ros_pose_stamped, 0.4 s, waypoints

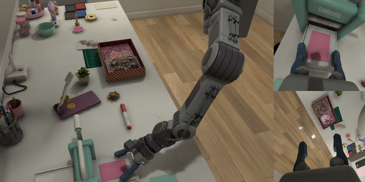R 333 -142 489, 11 19 -98, 96 22 15, 72. L 290 598 58, 70 33 -64, 43 -90 1, 72. Base. Camera 151 1044 775, 15 -74 -66, -98 -19 0
right_pose: {position: {x: 0.3334, y: -0.1418, z: 0.4887}, orientation: {x: -0.616, y: -0.780, z: -0.110, w: 0.014}}
right_gripper: {position: 0.0720}
left_pose: {position: {x: 0.2900, y: 0.5979, z: 0.0581}, orientation: {x: -0.882, y: -0.203, z: -0.416, w: 0.092}}
left_gripper: {position: 0.0720}
base: {forward: 0.0000, left: 0.0000, turn_left: 0.000}

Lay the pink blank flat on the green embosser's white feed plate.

right_pose: {position: {x: 0.3333, y: -0.1418, z: 0.4886}, orientation: {x: -0.616, y: -0.780, z: -0.110, w: 0.014}}
left_pose: {position: {x: 0.2627, y: 0.5849, z: 0.1104}, orientation: {x: -0.877, y: -0.201, z: -0.426, w: 0.097}}
